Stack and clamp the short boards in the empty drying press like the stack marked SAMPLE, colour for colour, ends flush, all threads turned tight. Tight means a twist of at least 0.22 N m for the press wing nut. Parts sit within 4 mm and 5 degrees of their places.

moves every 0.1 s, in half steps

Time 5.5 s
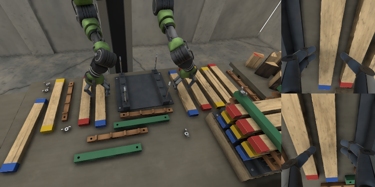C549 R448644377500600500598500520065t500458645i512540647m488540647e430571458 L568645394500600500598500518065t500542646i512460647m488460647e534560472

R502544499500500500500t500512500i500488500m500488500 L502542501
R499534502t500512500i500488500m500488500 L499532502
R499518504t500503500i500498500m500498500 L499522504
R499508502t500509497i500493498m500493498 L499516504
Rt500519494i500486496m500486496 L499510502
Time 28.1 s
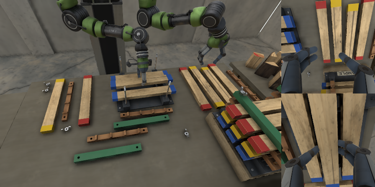C549 R507633397501600500482500598044t500470644i512531646m488531646e422568439 L594604403500600500600500502055t500537645i512464646m488465646e514571459

hold
Rt500523493i500478493
hold
hold
R498506502
R500516502
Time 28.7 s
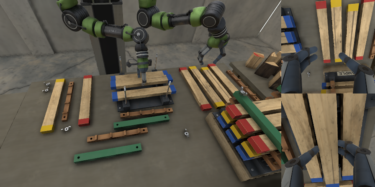C549 R507634397501600500482500598044t500470644i512530646m488531646e422568439 L594604403500600500600500502055t500537645i512464646m488465646e514571459

R500524502
R500526502
R498524502
R498522502t500518496i500483496m500484496
Rt500506499i500494499m500494499
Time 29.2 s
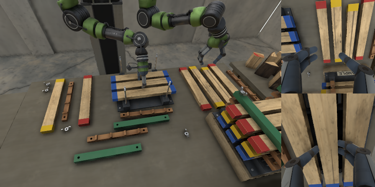C549 R508639397501600500482500598044t500469645i512530646m488531646e423568439 L594604403500600500600500502055t500537645i512464646m488465646e514571459

R498506502t500499500i500501500m500501500
Rt500498500i500502500m500502500
Rt500498500i500503500m500503500
hold
Rt500497500i500503500m500503500
Rm500503500
Rt500496500i500503500m500503500
Rt500495500i500504500m500504500
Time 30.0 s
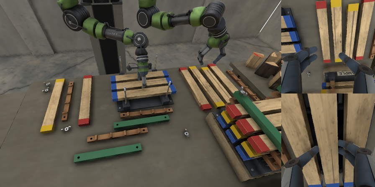C549 R508639397501600500482500598046t500469644i512532646m488532646e423568439 L594604403500600500600500502055t500537645i512464646m488465646e514571459

hold
Rt500494501
Ri500505501m500505501
Rt500493501
Ri500506501m500506501
Rt500492501
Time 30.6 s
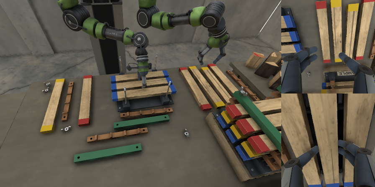C549 R508639397501600500481500598046t500469644i512532646m488532647e423568439 L594604403500600500600500502055t500537645i512464646m488465646e514571459

Rm500507500
Rt500491501i500507500
hold
R496494502500502502500t500490501m500508500 L488496495500502500500t500495500i500505500m500504500
R496476502i500508501 L475496485500508500500
R482456499500508502500t500490501 L452494469500516500500m500504500
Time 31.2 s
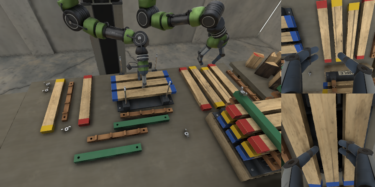C549 R508637397500600500482500598056t500464645i512537647m488537646e423568439 L592604402500600500600500499048t500533645i512468646m488468646e514571459

R456442492500516500500t500492501m500505501 L430492454500524500500t500496500i500505500m500504500
R427444486500528500500t500505501i500491500m500491501 L409490439500530500500t500496500i500505500m500504500
R405460481500538500500t500511500i500488499m500489500 L396490430500536500500t500496500m500504500
R393478480500546500500t500512500i500488500m500488500 L388490424500538500500t500498500i500501500m500501500
R389492478500548500500t500504499i500497499m500497499 L386488422500540500500t500491498i500507499m500507499
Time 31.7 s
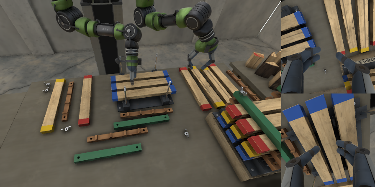C549 R492629393501600500505500600041t500470645i512528647m488529647e413570441 L573602388501600500597499477039t500528645i512473646m488472646e510571461

R389498478500548500500t500512497i500491498m500490498 L386490422500540502500t500498500i500502500m500502500
R389500478500548502500t500503499i500497499m500497499 L386492422500540502500t500491498i500507499m500507499
R387500478500548502500t500510498i500492499m500492499 L384492421498540502500t500503501i500498501m500499501
R387498478500548502500t500497502i500502501m500502501 L384494419498540502500
R387498478500548502500 L384500421498540502500
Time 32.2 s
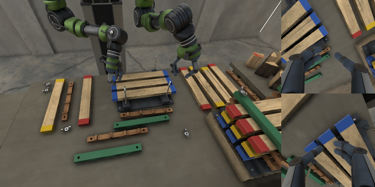C549 R469629388500600500539500592030t500477644i512523646m488524646e401572445 L549601372501600500587500450033t500526645i512475647m488475647e508571459

R387500478500548502500 L386510421500540502500
R387502478500548502500 L388524424500538500500i500499500
R389504478500548500500 L392538424500538500500
R389506478500548500500 L394550426498536502500
R389510478500548502500 L396556428498536502500
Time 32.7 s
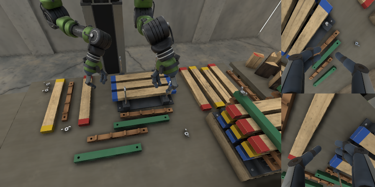C549 R446629383501600501568499573035t500473646i512526646m488526647e392572451 L527607356501600501570500428035t500527645i512474647m488474647e507571453

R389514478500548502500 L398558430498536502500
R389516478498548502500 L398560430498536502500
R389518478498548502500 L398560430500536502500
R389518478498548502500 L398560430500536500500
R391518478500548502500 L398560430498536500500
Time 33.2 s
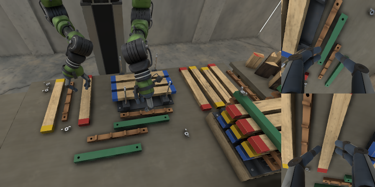C549 R423633378500600500589500546035t500473646i512526646m488526647e389571457 L506620341501600501549501413035t500527645i512474647m488474647e504568443

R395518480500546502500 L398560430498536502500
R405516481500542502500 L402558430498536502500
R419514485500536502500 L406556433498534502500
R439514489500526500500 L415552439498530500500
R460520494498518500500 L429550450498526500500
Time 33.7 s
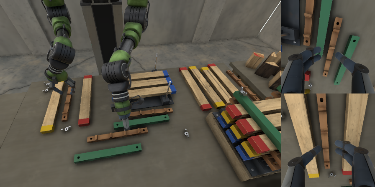C549 R405637374501600501598499521035t500473646i512526646m488526647e392571458 L486632326501600500527500404035t500527645i512474647m488474647e498563429

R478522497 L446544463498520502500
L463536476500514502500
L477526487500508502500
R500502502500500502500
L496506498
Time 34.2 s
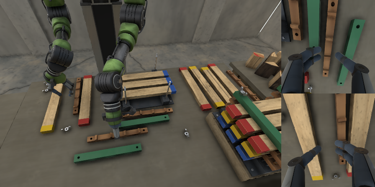C549 R403639374500600500598500518035t500473646i512526646m488526647e393571458 L479639322500600501519501402035t500527645i512474647m488474647e494558420

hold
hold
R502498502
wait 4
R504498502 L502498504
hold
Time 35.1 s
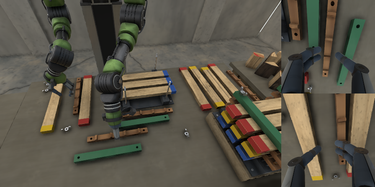C549 R404639374500600500598500519035t500473646i512526646m488526647e393571458 L479639322500600500519500402035t500527645i512474647m488474647e494558420

hold
L502498502
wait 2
R513496517 L500516500
R528490532500498500500 L500532498
R543486549500496500500 L500548498
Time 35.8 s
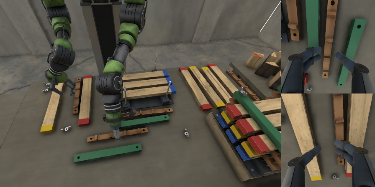C549 R406639376500600500598500519035t500473646i512526646m488526647e392571459 L480641322500600501519501402035t500527645i512474647m488474647e494557419

R551486553500494500500 L500550498t500496500i500505500m500505500
R541498546 L500544500t500490500
R528510532 L500534500t500493500i500505500m500505500
R515512517 L500520502i500506500m500505500
R508510508 Lt500498499i500502499m500502499
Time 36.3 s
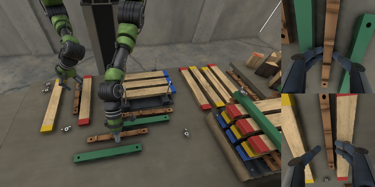C549 R413639383500600500598501521035t500473646i512526646m488526647e388570462 L479649321500600500519500402022t500520645i512480647m488480647e493553412

Lt500489496i500509497m500509497
L502506506t500480491i500514494m500514494
Lt500477489i500517493m500517493
Lm500517494
Li500517494
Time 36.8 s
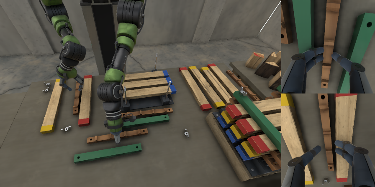C549 R414639384500600500598500521035t500473646i512526646m488526647e388570461 L479650321500600501519501402018t500517644i512482646m488482646e493553412

hold
Lm500518493
hold
R498506500 L502494506
R492518500 L504476508
R490530499 L509450517498494500500
R492538500 L518422529498484500500
